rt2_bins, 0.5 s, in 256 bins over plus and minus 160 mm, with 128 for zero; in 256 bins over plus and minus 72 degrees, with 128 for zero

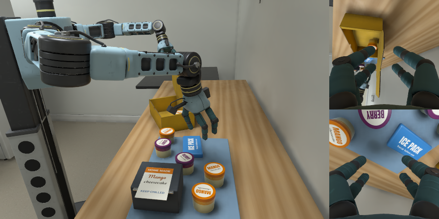R 506 -364 137, 25 7 -97, -24 97 1, 60, tips 19 -38 131, 19 38 131, -19 38 131, -19 -38 131. L 560 210 232, 10 -55 -83, 98 18 0, 30, tips 19 23 131, 19 -23 132, -19 -23 131, -19 23 131. Base. Camera 258 -965 474, 20 90 -38, 97 -24 -6

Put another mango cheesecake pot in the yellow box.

0 122 55 129 127 128 133 119 128 128 128 128 128 128 128 128 128 128 128 128 128 127 128 128 128 128 186 128 128 128 128 128 128 128 128 128 128 128 128 128 128 128
